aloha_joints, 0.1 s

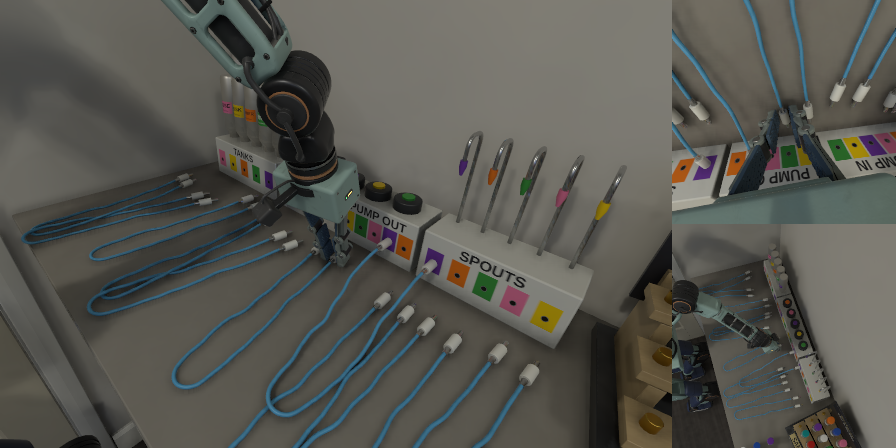R joints -1 32 -23 110 50 29 -69, 570 -119 895, 36 7 -93, -18 98 1, 20. Torso joints 335. Base. Camera 220 -419 1227, 65 56 -52, 68 -74 6
[-0.018, 0.563, -0.401, 1.921, 0.868, 0.509, -1.205, 0.14, 0.335, 0.000, 0.000, 0.000]

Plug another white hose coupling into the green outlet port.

[-0.018, 0.563, -0.401, 1.921, 0.867, 0.509, -1.205, 0.00, 0.335, 0.000, 0.000, 0.000]
